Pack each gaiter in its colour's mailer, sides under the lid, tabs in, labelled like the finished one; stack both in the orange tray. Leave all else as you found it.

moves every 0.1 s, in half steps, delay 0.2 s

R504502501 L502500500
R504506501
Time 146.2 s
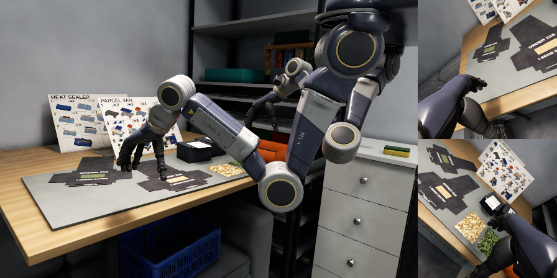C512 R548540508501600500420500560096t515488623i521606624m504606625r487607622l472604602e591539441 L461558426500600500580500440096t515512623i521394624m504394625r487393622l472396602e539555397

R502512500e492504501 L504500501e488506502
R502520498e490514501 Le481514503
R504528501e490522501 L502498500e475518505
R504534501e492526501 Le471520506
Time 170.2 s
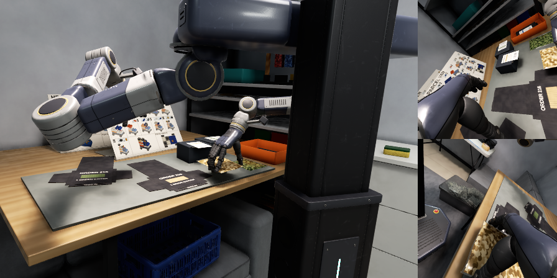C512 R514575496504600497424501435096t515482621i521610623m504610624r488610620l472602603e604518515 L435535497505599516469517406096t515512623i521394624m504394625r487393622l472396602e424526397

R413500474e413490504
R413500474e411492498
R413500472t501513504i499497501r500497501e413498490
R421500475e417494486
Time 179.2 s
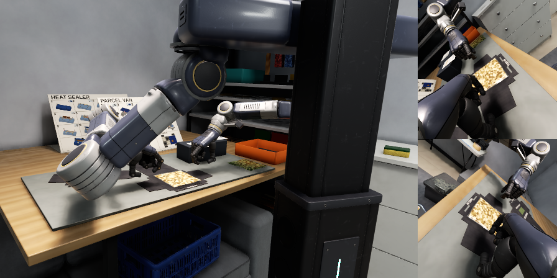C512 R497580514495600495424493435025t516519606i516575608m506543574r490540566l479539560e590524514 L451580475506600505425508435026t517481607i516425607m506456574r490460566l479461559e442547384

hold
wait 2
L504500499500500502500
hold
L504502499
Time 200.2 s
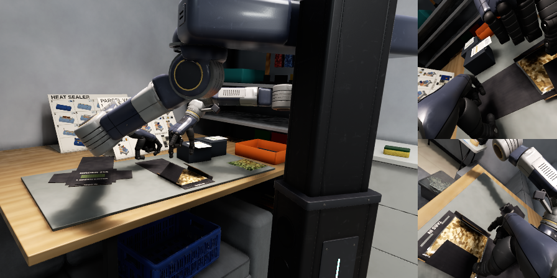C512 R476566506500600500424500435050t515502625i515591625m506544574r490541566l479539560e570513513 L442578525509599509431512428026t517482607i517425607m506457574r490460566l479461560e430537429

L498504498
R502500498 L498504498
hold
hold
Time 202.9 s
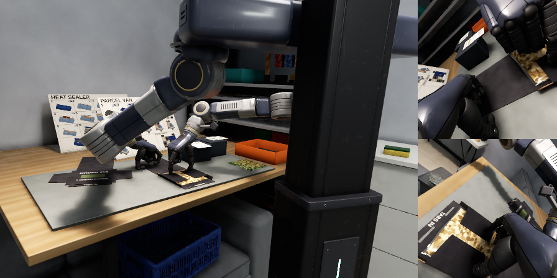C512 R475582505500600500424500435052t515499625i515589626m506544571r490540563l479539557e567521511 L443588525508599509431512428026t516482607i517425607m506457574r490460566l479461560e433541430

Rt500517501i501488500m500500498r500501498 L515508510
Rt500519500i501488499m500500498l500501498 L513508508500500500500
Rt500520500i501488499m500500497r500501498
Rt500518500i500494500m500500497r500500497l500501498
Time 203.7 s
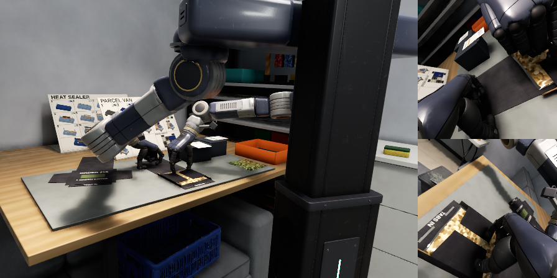C512 R475582505501600501424501435034t516510625i516574626m506544564r490542557l478542552e567521511 L444588527507599508432511428027t516483607i517425607m506457574r490460566l479461560e434541431

Rt499497500i499511500m500500502r500500501l501499501
Rt499495500i499509500m500499503r500499502l501499502 L509504505503500496500t500495499
Ri500507500m500500503r500499503l500499503 L511496506507500493500
Rt500495500m500500504r500499503 L511486506514500488500
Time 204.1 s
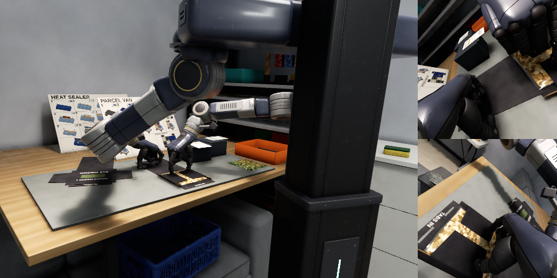C512 R475582505501600500424501435040t515509625i515583626m506544566r490542558l479541553e567521510 L444588527508599509432512428027t516483607i517425607m506457574r490460566l479461560e434541431

Rr500499503l500499503 L512474502523500483500t501495498
Rt499496500i500504500m500500503r500499503 L511468495529502484500e509522467
Rl501500502 L513470494528502490500t502495498
Rm500499502r500500502 L513474494523502493500
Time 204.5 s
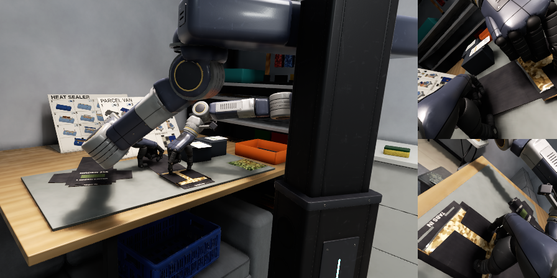C512 R475582505501600500424501436044t517507625i515587626m506544570r490540562l478539557e567521511 L445584527518596523433529431025t515481606i517425607m506457574r490460566l479461560e436546426

Rt499497500i500503499 L513476496521502493500
Rl500500501 L513476494521502495500t503498499
Rm500500501r500500501 L516476490521502497500
L516476488521502497500t502499500
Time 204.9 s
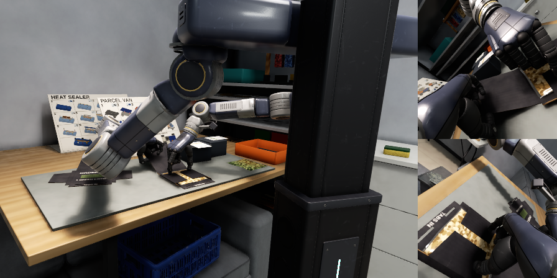C512 R475582505501600500424501436046t516505625i515590626m506543572r490540564l479540558e567521511 L446578526522590539434543438024t516480606i517425607m506457574r490460566l479461560e439550420

L516476488519504497500
L516476486519504497500
L516478484521504497500t502499500
L516480484523504497500t501499500
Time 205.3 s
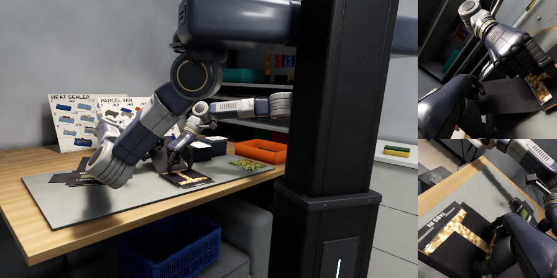C512 R475582505501600501424501436047t516505625i515590625m506543573r490540565l478540558e567521510 L448572524524583551434552446025t516480606i517425607m506457574r490460566l479461560e443555416

L516482484520504499500
L519482482520504501500t501499500e517514480
L523480477520504503500
L515486478516504502500t501499500
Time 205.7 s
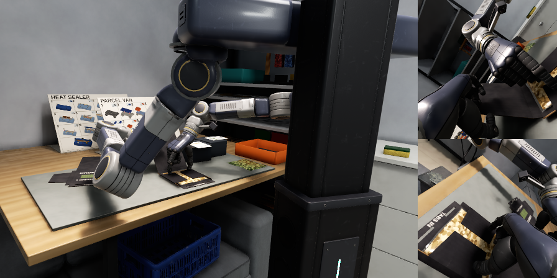C512 R475582505501600501424501436047t516505625i515590625m506543573r490540565l478540558e567521510 L451568520526574563432560457025t517481606i517425607m506457574r490460566l479461560e448559411

L488500488503504492500
R508512501500500502500 L457514506494502485500t499500500
R508494501501500504500 L435524531488502482500t499501500
R508476499505498509500 L431532549484500484500
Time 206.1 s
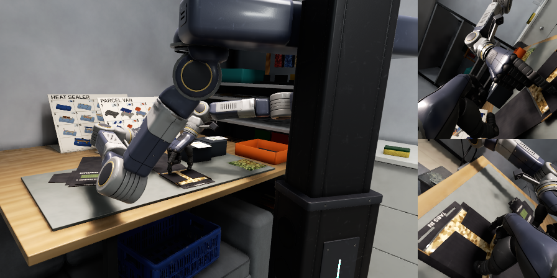C512 R475582505501600501424501436046t515506625i515591625m506543573r490540565l478540558e567521511 L448567518530570565434565461025t517480606i517425607m506457574r490460566l479461560e448559411

R509458491512500514500 L446542553479498491500
R517458482518500517500 L461550549476498497500e464446572
R526478473522500519500t500498500i500501500m500500502r500500502l501500501e556480518 L470554544474496500500
R529494468525500522500 L477548537476496501500
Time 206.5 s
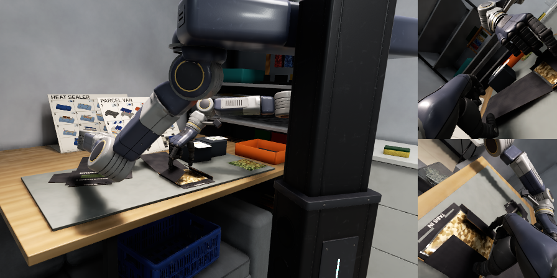C512 R477575504492599510424500435049t515503625i515591625m506543573r490540565l478540558e575519514 L435576529537576554440564451025t517481606i517425607m506457574r490460566l479461560e438549427

R534500462525500522500r500500501 L489528519
R536502459525500522500 L497510504
R536504457525500522500
R534506458525500522500 Lt499501500
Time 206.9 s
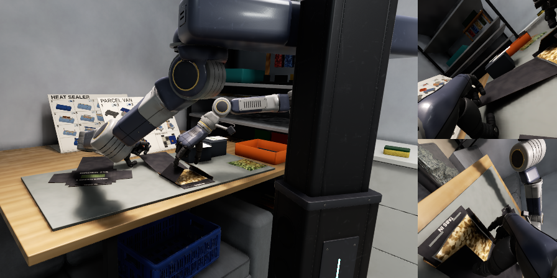C512 R483574498476593529424500436051t515502625i515592625m506543574r490540566l479539559e588516517 L432582534537581546441558444025t517481606i517425607m506457574r490460566l479461560e437543436

R532506462525498522500 L502504498500500502500
R529512466526498520500i500497500e541550483
R526522469524500519500t500505500i501493500m500500498r500500499l500500499e542570472 Lt499502500
R526534473524502519500t499500500i500498500m500501500r500499500l500499500e547588454
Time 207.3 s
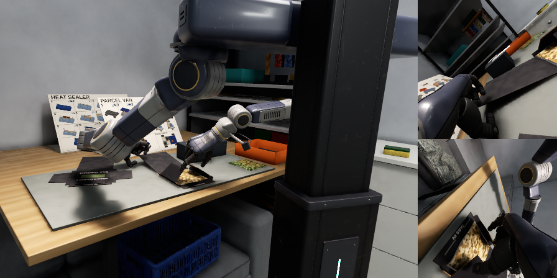C512 R489575490462581545424500435051t515502625i515592625m506543574r490540566l479539559e598523514 L432583534536581546441558444025t517481606i517425607m506457574r490460566l479461560e437543436

R523544477526502520500t500500499i500502500r500500501
R517540480522500517500m500500501r500500501l500500501 Lt500502500
R508528489513498510500
R503518496 L500502498
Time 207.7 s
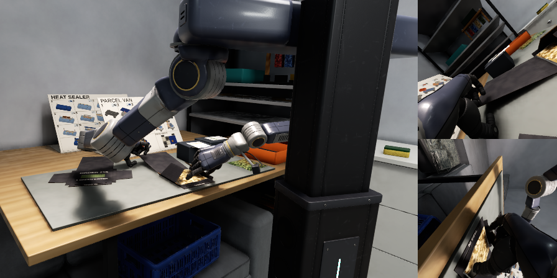C512 R493582485451566557424500436050t515503624i515590625m506544574r490540566l479539559e609544502 L432583534535581546441558444025t516481606i517425607m506457574r490460566l479461560e437543436

R500516500
R500514502
R500514500 Lt500502500
R502512500t500500501
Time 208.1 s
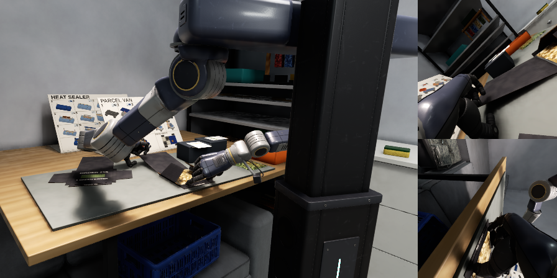C512 R493585485450564558424500435050t515502624i515591625m506544574r490540567l479539560e610546499 L432583534536581546441558444025t516481606i517425607m506457574r490460566l479461560e437543436

R502512500
hold
hold
Rt504501500 Lt501502500
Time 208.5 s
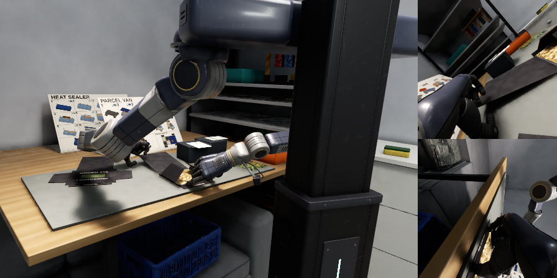C512 R493586484450564558424500435050t512502624i513590625m506544574r490540567l479539560e610547499 L432583534536581546441558444026t516481606i517425607m506457574r490460566l479461560e437543436

Rt505501500i503501500 L506502503
Ri503501501 L516504514498502502500
Rt506502501i503502501 L527504524498504502500
Ri503502501 L531504526498504502500
Rt506502500 L531504526497504504500t501500500
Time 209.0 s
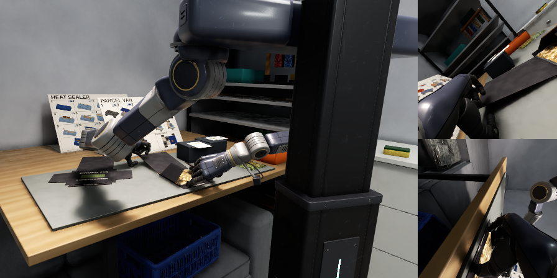C512 R493585484449564558424500435051t513501624i514590626m506544574r490540567l479539560e610546499 L435583537535582544439556444027t517483607i517425607m506457574r490460566l479461560e438542439

R502510500t504503500i502499500r500500499 L531504526497504504500
Rt503509500i502492500m500500498r500500498l500500498 L525492522504504499500t502500500
Rt503517500i502484500m500500497r500500497l501500497 L513462510519502493500t502499500
Rt503515500i502485500m500500497r500500497 L505432497531502492500t500499500
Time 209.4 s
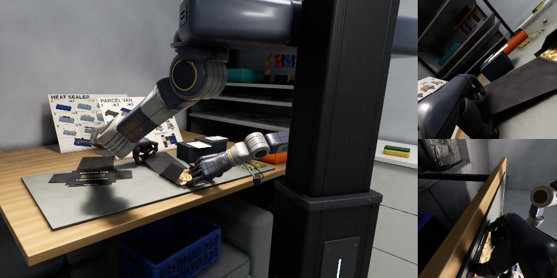C512 R493585484449564558424499435050t513502624i514591625m506543574r490540566l478539559e610546499 L441582542536583542437555445027t518483607i517425607m506457574r490460566l479461560e439541443

R502510500500502498500t503507501i502492501m500500497r500500497l501501497 L504414488535504497500t498499500e491510464
Rt503498500i502499500m500500497r500500497 L511410481532506504500e489510460
Rt502495500i501503500m500500497r500500497l500500498 L523412469529508512500t498499500e492514453
Rt503493500i501505500m500500497l500500498 L534418456524510513500e495516449
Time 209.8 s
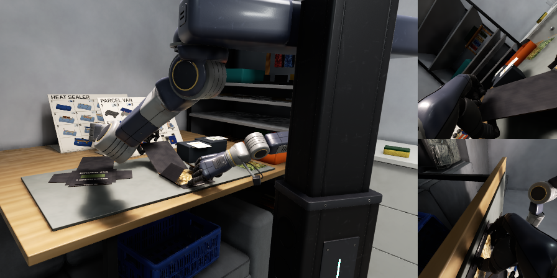C512 R493585484449563558424499435034t512514625i514582626m506544570r490540562l479540556e610547498 L442564541538571560436567462026t517482607i517425607m506457574r490460566l479461560e438545436

Rt503493500i501505500r500501499 L544430446513510508500e495512451
Rt503494500i501506500m500501500l500500501 L549440436500510500500e496510453
Rm500500502r500501501 L554448431489510490500e498508457
Rt503496500m500500503r500500502l500500502 L554460429482508485500e500510458
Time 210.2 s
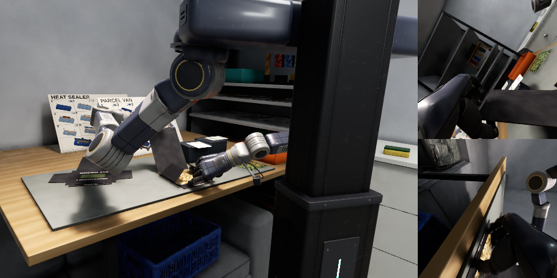C512 R493586484450564558424499435041t512508624i514585625m506544567r490541560l479540554e611547498 L451548530538567564430566473026t516482607i517425607m506457574r490460566l479461560e438548424

Ri502504500m500499503r500500503l500500502 L554474431474504480500e506512456
L554488431471502478500e512516455
Rm500500502r500500502l501499502 L554502431471502478500t500499499e520520454
L551518436474500484500e526522455
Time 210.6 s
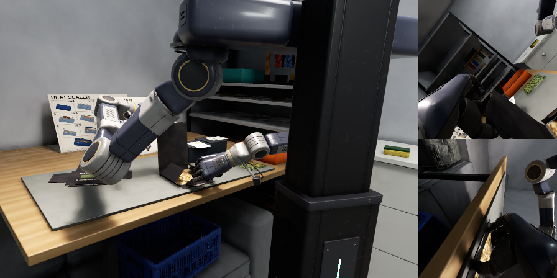C512 R493586484450564558424499435045t512506624i514588625m506543571r490541563l478540557e610547498 L463542514549571551438569463026t516482607i517425607m506457574r490460566l479461560e440552413

Rt503498500 L546538448482500500500e528522459
Rm500500501r500500501 L538554459486502512500t501500500e523516469
L528564474483502522500e509504479
L518572484480500526500e495494489
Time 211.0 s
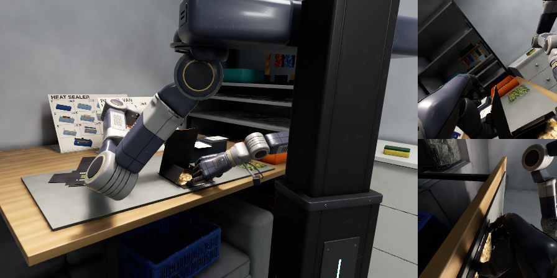C512 R493586484450564558424499435046t512505624i514589625m506544572r490541564l479539558e610547498 L473549502551576540440565453025t516481606i517425607m506457574r490460566l479461560e447558404

Rl500500501 L513576492480500528500
L506576499480500528500
L499576508483500524500t501501500
R504504499500502498500 L494566511488500516500
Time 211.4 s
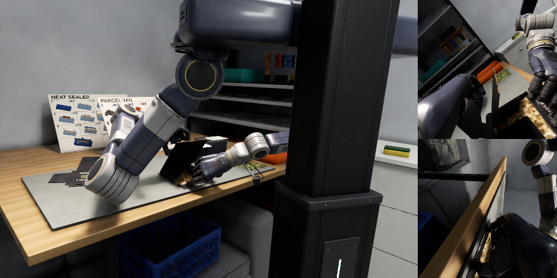C512 R493586484450564558424499435046t512505624i514589625m506543573r490541565l479539559e610547498 L475566500534590527429543445025t516481606i517425607m506457574r490460566l479461560e446557403

R509492491500506498500 L497536506493500509500
R519480478495508495500i501501500 L502512498
R531472464485506490500t501499500i500501500m500500502r500500501l500500501 L507508493t500501501
R537476465480506485500t500508500i500493500 L510516489e505502491
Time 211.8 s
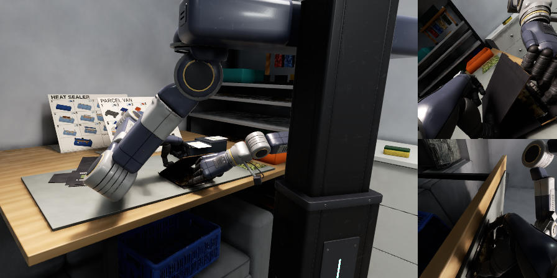C512 R495583482453565559422500438048t515504624i515590625m506543573r490541565l479539559e611548497 L474575501527594520426533442025t517481606i517425607m506457574r490460566l479461560e445556405

R529484482478514487500t500513500i500488500 L510522489t501501501e508504489
R518492499477520491500t500513500i500488500 L508526489
R513496510477524493500t500506500i500493500 L507526491t501500500
R512496514477526495500t500506500i500493500m500500499l500500499 L507524493
